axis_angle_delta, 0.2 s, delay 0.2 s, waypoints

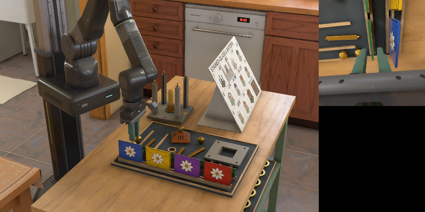R 526 -92 94, 0 0 -100, 37 -93 0, 20. Base. Camera 1669 -990 958, -66 59 -46, 67 74 -1

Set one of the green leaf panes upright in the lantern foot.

position: 0.0 0.0 -2.5; rotation: 0.14 0.80 -0.58 0.3
base: 0.0 0.1 0.0
